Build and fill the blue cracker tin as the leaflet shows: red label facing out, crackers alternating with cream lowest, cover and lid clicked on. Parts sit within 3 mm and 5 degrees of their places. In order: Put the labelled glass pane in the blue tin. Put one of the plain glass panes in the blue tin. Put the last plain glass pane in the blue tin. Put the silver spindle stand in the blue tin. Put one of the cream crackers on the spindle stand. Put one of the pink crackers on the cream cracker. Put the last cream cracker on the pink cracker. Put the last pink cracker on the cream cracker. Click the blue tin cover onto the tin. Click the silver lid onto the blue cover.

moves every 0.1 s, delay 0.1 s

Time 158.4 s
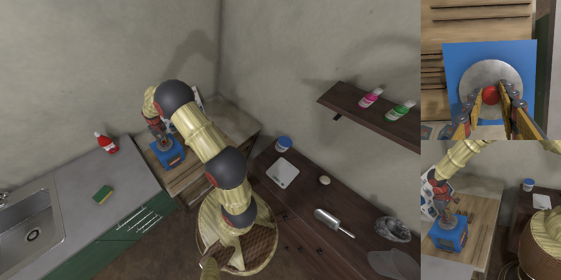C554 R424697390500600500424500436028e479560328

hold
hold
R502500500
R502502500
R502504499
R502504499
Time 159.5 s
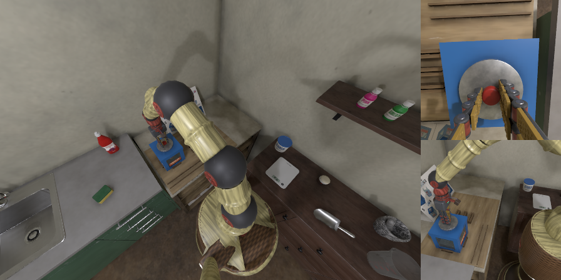C554 R423699390499600501424500436028e477561330

hold
R503506498
R503503499
R503499499
R502497499
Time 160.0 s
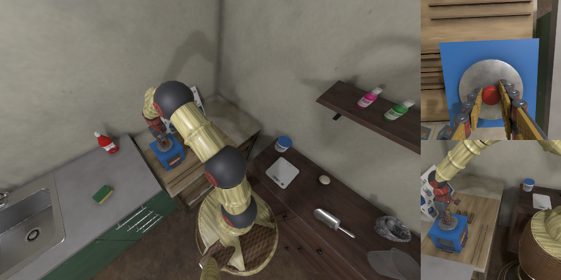C554 R423699390500600501424500436028e478561329

R502496499
hold
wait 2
R502497499500500500526
hold
hold
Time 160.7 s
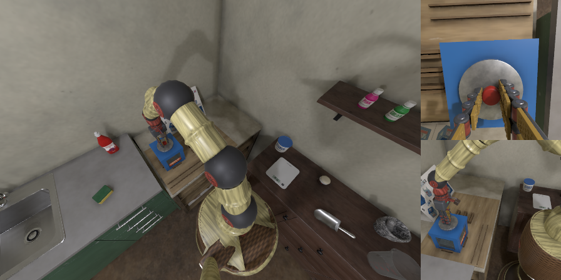C554 R424699389500600500424500436028e479561328

hold
hold
R502498500
hold
hold
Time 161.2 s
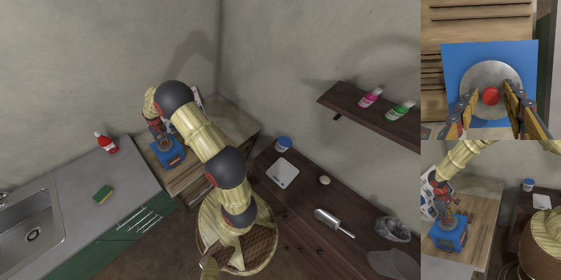C554 R424698390500600500424500436052e478561329

hold
hold
R502497499
R502487499
R502475499
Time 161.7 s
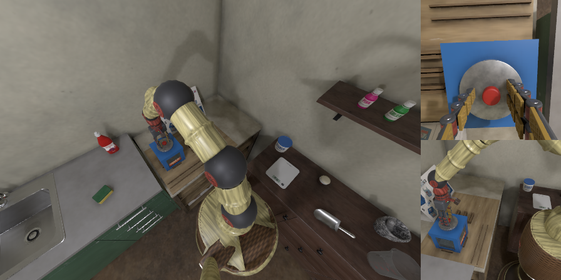C554 R424697389500600500424500436054e479560328

R506462495
R512457489
R520460480
R527469472
R526479474
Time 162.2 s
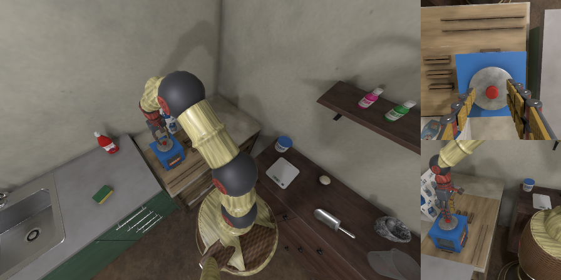C554 R431678382500600501424500436054e489547317

R518486482
R509493491
hold
hold
R502499500
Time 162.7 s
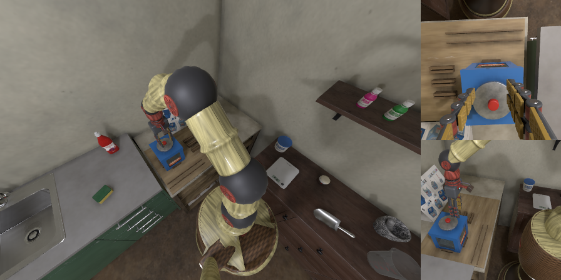C554 R435675377500600500424500436054e493544313

hold
hold
R503497499
hold
hold
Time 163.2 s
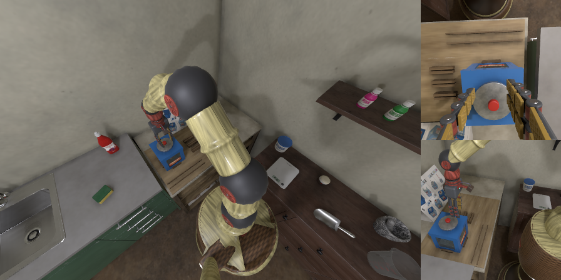C554 R435674377500600500424500436054e493544313

hold
hold
hold
hold
hold
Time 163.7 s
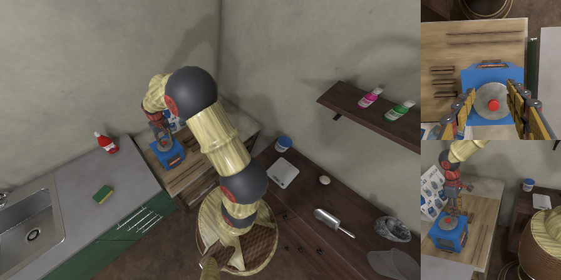C554 R435675377500600500424500436054e493544313

hold
hold
hold
hold
hold
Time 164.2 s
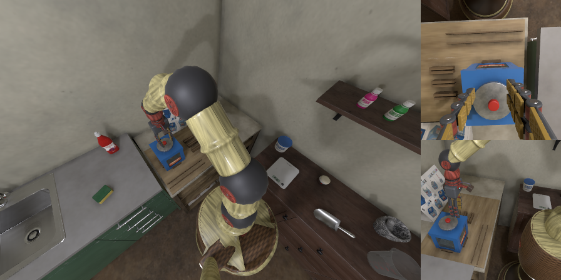C554 R435675377500600500424500436054e493544313

done
